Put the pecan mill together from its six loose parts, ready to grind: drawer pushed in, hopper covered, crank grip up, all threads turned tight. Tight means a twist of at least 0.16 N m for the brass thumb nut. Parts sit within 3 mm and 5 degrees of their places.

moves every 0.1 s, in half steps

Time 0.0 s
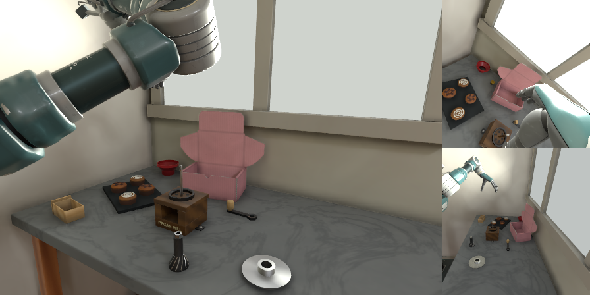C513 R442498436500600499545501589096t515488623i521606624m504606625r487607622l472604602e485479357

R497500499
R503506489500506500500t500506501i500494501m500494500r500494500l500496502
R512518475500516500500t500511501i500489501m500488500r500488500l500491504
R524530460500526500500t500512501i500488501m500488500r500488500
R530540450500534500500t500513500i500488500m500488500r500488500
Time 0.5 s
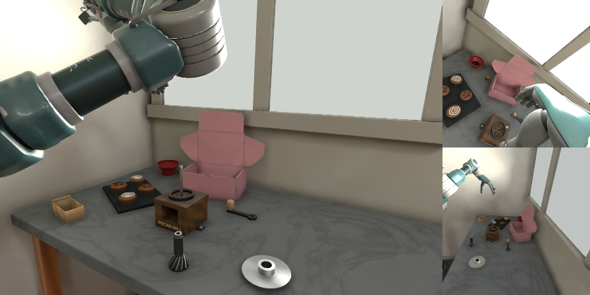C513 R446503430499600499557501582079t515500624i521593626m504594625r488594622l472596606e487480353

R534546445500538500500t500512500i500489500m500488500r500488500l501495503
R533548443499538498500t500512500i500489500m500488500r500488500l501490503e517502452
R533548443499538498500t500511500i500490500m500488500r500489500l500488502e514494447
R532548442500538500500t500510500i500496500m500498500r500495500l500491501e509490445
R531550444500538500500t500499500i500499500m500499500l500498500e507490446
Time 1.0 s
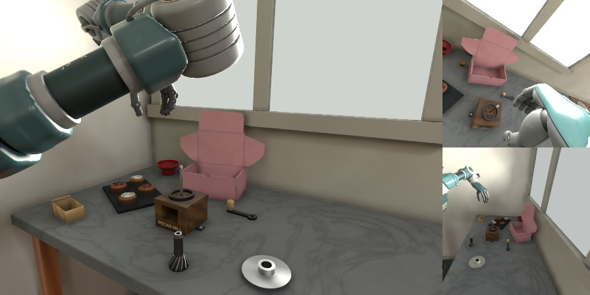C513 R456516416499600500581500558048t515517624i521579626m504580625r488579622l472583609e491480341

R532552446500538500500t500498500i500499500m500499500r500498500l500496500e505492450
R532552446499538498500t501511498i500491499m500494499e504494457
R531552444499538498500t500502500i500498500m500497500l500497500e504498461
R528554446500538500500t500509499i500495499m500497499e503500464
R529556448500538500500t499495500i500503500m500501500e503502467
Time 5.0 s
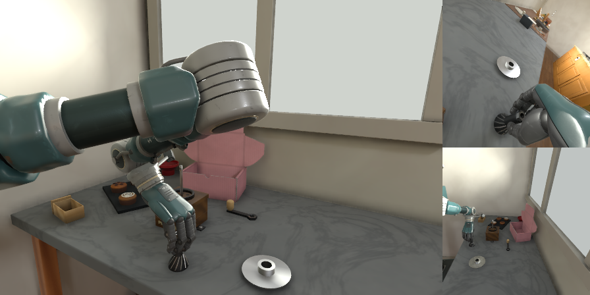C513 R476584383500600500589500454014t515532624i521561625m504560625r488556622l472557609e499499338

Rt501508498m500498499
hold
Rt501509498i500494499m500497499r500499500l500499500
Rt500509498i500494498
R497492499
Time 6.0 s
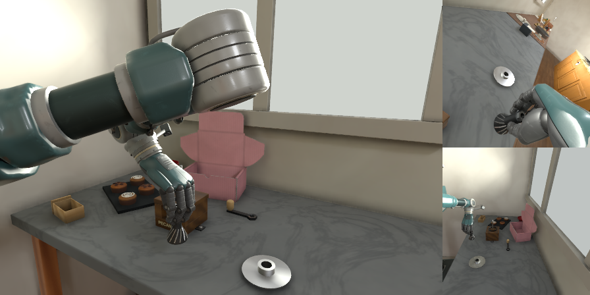C513 R475565384499600500591500459013t515533624i521560625m504560625r488555622l472557609e498492333

R495396537500488500500t501512496m501495498e483456493
R494404551499488498500t501513496i499492498
R490410562499490498500
R488422575500490500500t501512496e463442541
R488432584502490499500e459442547
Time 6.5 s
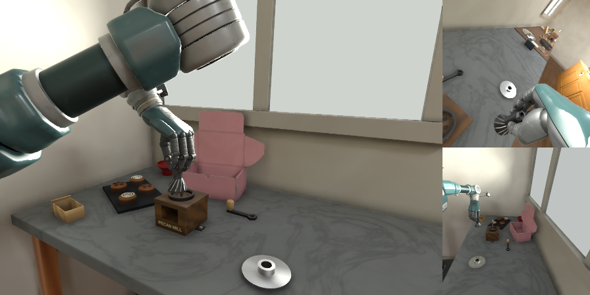C513 R474544398500600499594500467012t515533624i521560626m504560625r488555622l472557609e491479338

R489440590502490499500e462458557
R488450595500490500500e466476564
R488464600500490500500e463484570
R487476598502490499500
R487496582502490499500
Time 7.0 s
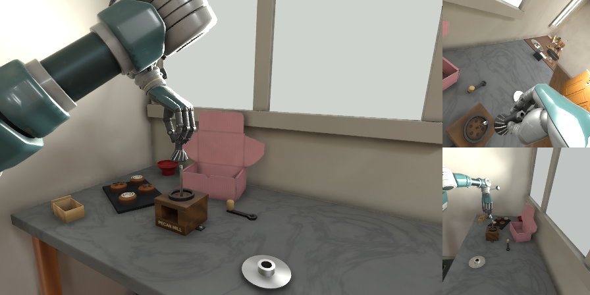C513 R471533426500600499597500476012t515533624i521560626m504560625r488555622l472557609e481472355

R490514558502492499500
R496514527
R497504506
hold
hold
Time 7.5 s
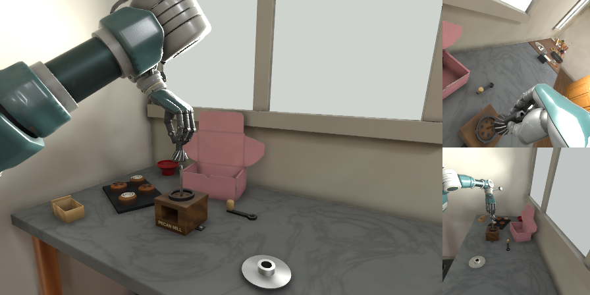C513 R470535431500600500598500479012t515533624i521560626m504560625r488555622l472557609e478473361

R497504499503500496500
R499510498501500493500
R499524498501500493500
R496534497
R497544499
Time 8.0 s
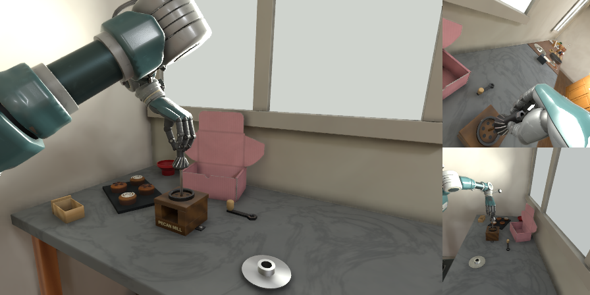C513 R471541431504600501598496479012t515533624i521560626m504560625r488555622l472557609e479475363

R497546499
R497548499
R497546499
R497546499
R496546497
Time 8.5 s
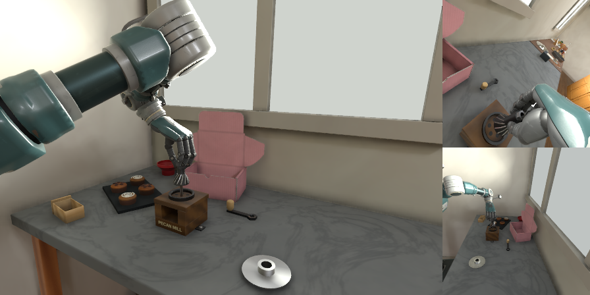C513 R471554431504600501598497479012t515533624i521560626m504560625r488555622l472557609e480480366

R497544499e500516513
R497538499
R497530499
R496522497
R497510499
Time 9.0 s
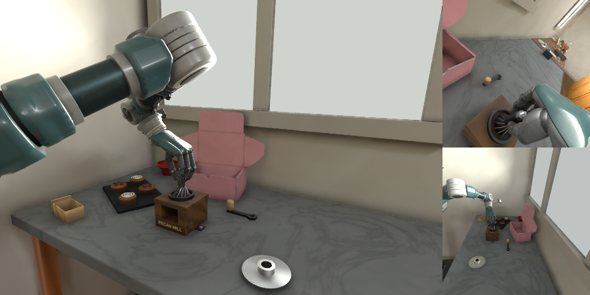C513 R471563431504600501598497479012t515533624i521560626m504560625r488555622l472557609e481484368

hold
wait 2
R497498499t500510497i500494498
Rt500498501i500507502m500502500r500496497l501499500
Rt499480503i501522503m500513502r502485483l505490493
Rt499463501i502533501m501536502r503482463l509480476
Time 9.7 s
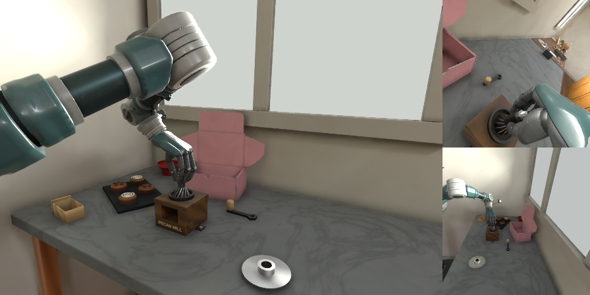C513 R471563431504600501598497479024t515528625i521569628m504564626r488548616l474553608e481484368

Rt501464499i502531498m502539500r502490455l506483460
Ri501521496m502528498r500500467l502493463
Rt501487497i501514496m501514497r500504484l499502476
Rr500502494l499503491
Ri500503499r500502497l500501497
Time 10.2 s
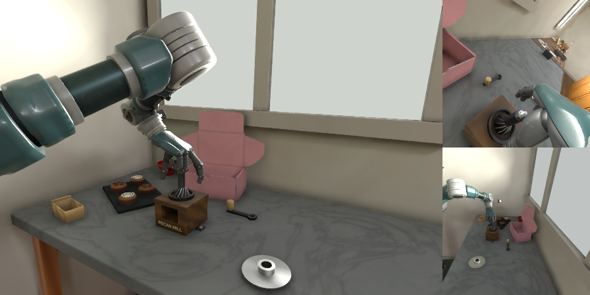C513 R471563431504600501598497479096t515489624i524605624m506606625r490539568l479538561e481484368

Rr500501499l500500499
R496484497t500505501i500490501m500494500l500500499
R495456498500504500500t500511501i500485501m500488500
R488434499500512500500t500512501i500493501m500487500
R474428503500526500500t500505500i500495500m500495500
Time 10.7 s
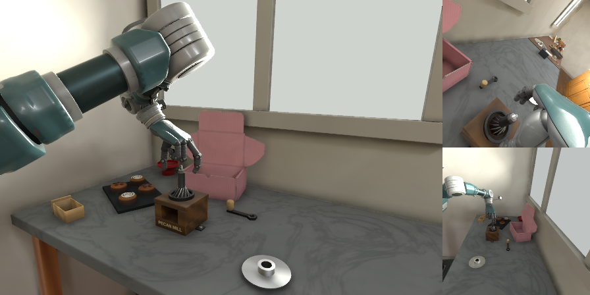C513 R469553431503600501596497473079t515500625i524594625m506594625r490540567l479539560e480481367

R454438504500536500500t500504500m500496500
R437452509500540500500t500503500r500500499e446468538
R427468508498540501500t500502500e435466544
R421478509498540501500t500504500i500498500m500498500e435476544
R418488508501540502500t500501500i501500500m500499500e441488546
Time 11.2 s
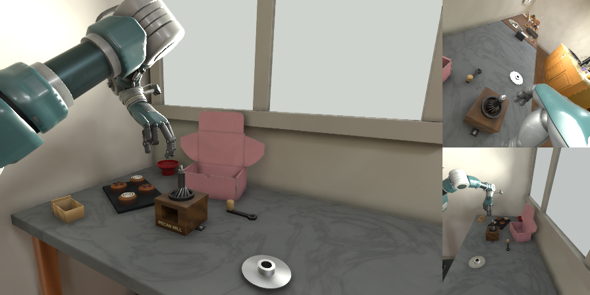C513 R453544433503600499581497441072t515504624i523590625m506591625r490540566l479539560e466474376

R418496508501542502500i500501500e444498544
R418500508501542502500i500501500
R418504508501540502500
R419504510501540502500
R419508510499540503500
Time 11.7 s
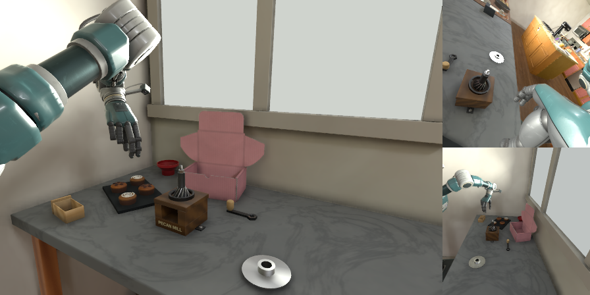C513 R432544435502600499553498416072t515503624i524591625m506591625r490540566l479539560e453475386

R418510508498540501500
R418514508500540500500e466530534
R418516508501540502500e481546536
R421518509501540502500e489556533
R422520508501540502500e490560533
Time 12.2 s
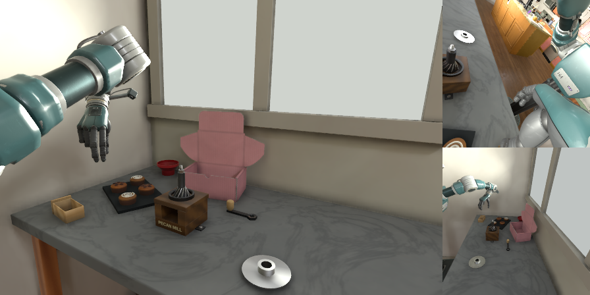C513 R411548437501600498520498402072t515503624i524591625m506591625r490540566l479539560e445484396

R422522508503540501500e489562531
R424526507501540502500e488564529
R425530509501540502500e486564525
R427534508501542502500e487564523
R429538507502542499500e487562518
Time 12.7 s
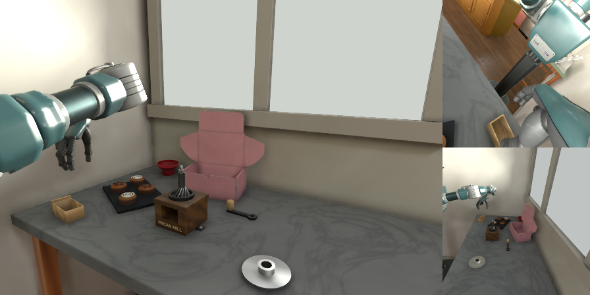C513 R394555439500600498488499401072t515503624i524591625m506591625r490540566l479539560e442500402

R435544506502540499500e490562515
R439552506503540501500e491560514
R447560503501540502500e496552509
R458566502501540502500e506560503
R469568501503538501500
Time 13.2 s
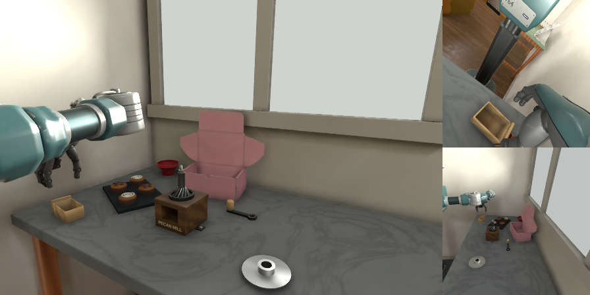C513 R378571441500600499450499413072t515503624i524591625m506591625r490540566l479539560e440514405

R482564501503534501500
R493546499500524500500e515544494
R497522499500512500500e511534494
hold
R499498498
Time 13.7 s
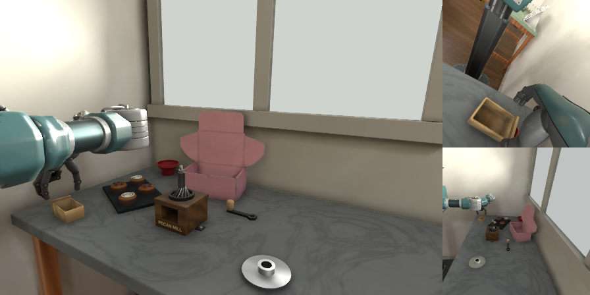C513 R376579441500600500438500422072t515503624i524591625m506591625r490540566l479539560e444523404

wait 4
R501500497
hold
hold
R499498498
R500502500t500502500i500497500m500497500
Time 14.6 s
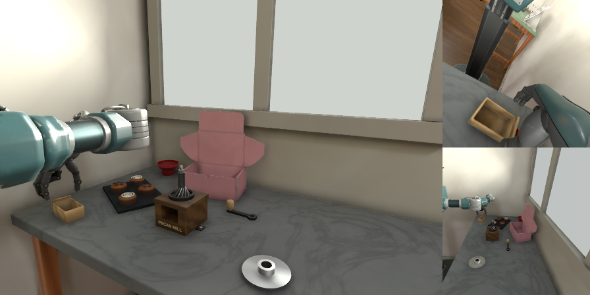C513 R377579441500600500438500421072t515503624i524591625m506591625r490540566l479539560e444523404

R502524504t500503500i500498500m500498500
R503550505t500508500i500496500m500496500r500500499l500501498
R502558504t500501500i500499500m500499500r500500501l500501500e492546498
R500548500t500505500i500496500m500496500r500500499l500500499e492548498
R499528498t499498500i500499500m501500500r500500501l500500501
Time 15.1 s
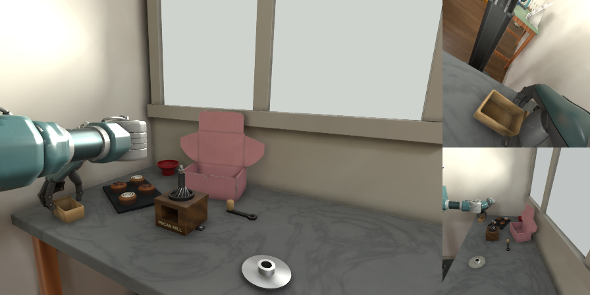C513 R377589442500600500438499421064t516508625i524587625m506587625r490540566l478539559e442531404

hold
Ri500501500m500501500
Rt500499500
R499500498t500502500i500497500m500497500
Rt500504500i500495500m500495500
R499502498t500504500i500495500m500495500
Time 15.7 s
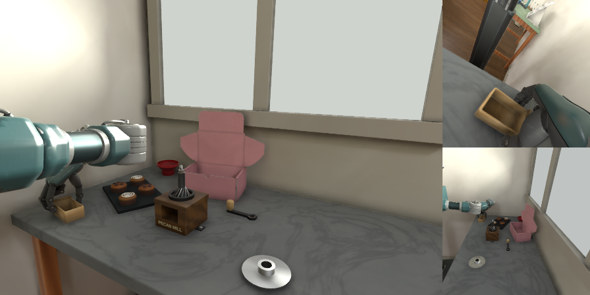C513 R377590442500600500438500421059t515510625i524583625m506583625r490540566l478539560e442532404

Rt500504500i500495500m500495500
Rt500504500i500495500m500495500
Rt500504500i500495500m500495500
Rt500505500i500498500m500498500
Rt501520497i499492499m500492498r500500497l501500498
R499498498t503534492i499485497m500486496
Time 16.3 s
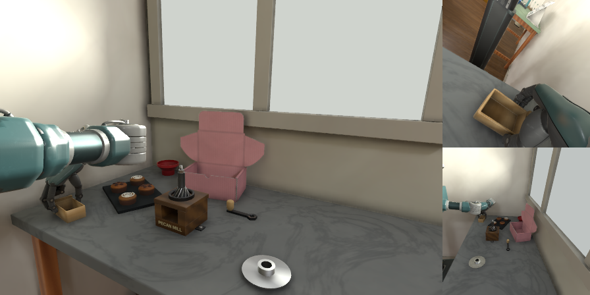C513 R377591442500600500438500421053t515511625i524579625m506579625r490540566l478539560e442532404

R499494498500498500500t503538490i498482497m499483495r500500497l501500497
R501474497500492500500t503538489i498479496m499480494r500500497
R504454495500484500500l501500498
R515438490500474500500r500500497l500500498
R528434480500466500500r500500497l500500498
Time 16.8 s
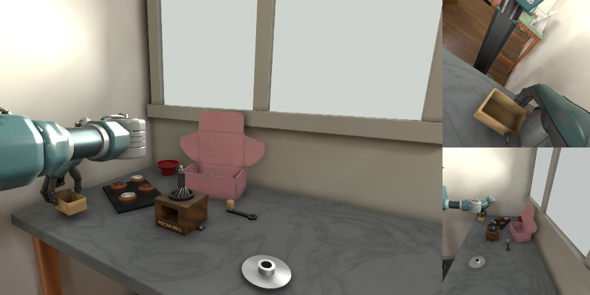C513 R379583441500600500447500415050t515514624i523579625m506579625r491540561l479539556e442528404

R543440474500460500500
R555450471500460500500r500501497l500501498
R562458467500460500500
R564464463499460498500
R563472461499460498500r499501499l500501498
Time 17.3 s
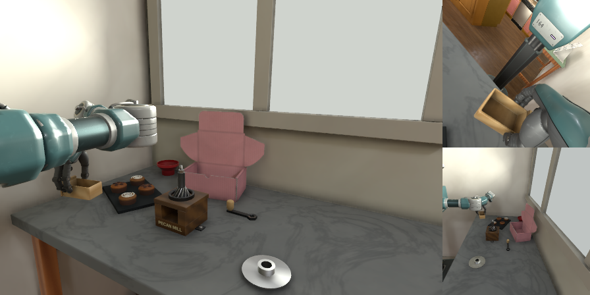C513 R393570434499600500480500402050t515514624i523579625m506579625r491541557l479540553e450520402

R564476463499460498500e540430476
R566480462499458498500e536410474
R568478461499460498500r500501499l500501499e534414470
R567484459500460500500e533432469
R567486459500460500500e531436465
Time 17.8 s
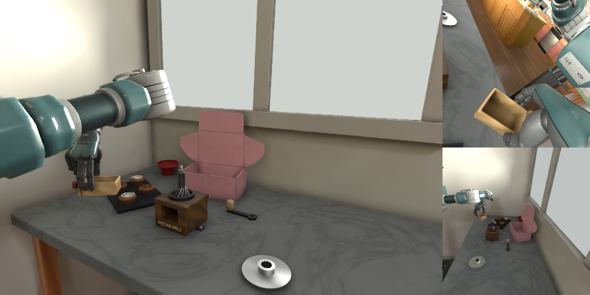C513 R409565426500600500513500401050t515514624i523579625m506579625r490542556l478542551e461502395

R567488459499460498500e535454463
R567490459499460498500e535460460
R567494459499460498500e529452457
R564494459499460498500e523440454
R564496459499460498500e519438451
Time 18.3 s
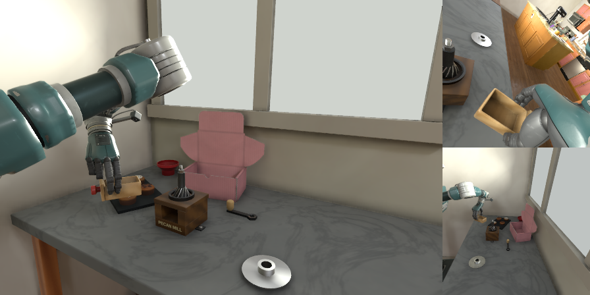C513 R429563414500600500551500414050t515514624i523579625m506579625r490542556l478542551e469488383

R564500459500460500500e526454447
R566506458499460498500e537478446
R566512458499460498500e546496446
R562522460499460498500
R557532462499460498500
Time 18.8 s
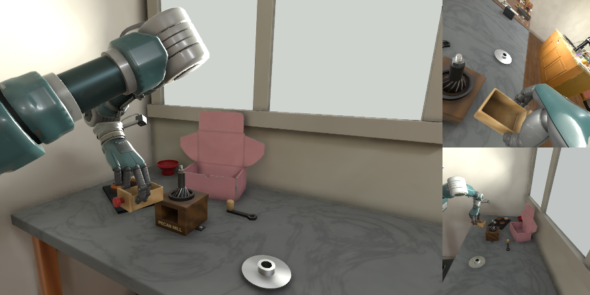C513 R447566404499600500578500438050t515514624i523579625m506579625r490542556l478542551e479482369

R545548469501460497500
R532560478502462499500
R515568490500474500500e522546499
R504564495499488498500
R497540499
